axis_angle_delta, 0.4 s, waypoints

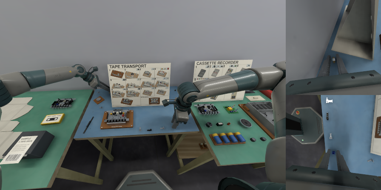R 410 -213 32, -1 0 -100, 98 -21 -1, 25. L 752 227 37, 22 -53 -82, -92 -38 0, 23. Base. Camera 137 -6 558, 71 -5 -70, -7 -100 0

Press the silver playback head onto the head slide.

right rotation: 0.10 -0.86 0.50 0.1
left position: 0.0 0.0 -0.5; rotation: -0.05 0.14 0.99 0.5
base: 0.0 0.0 0.0
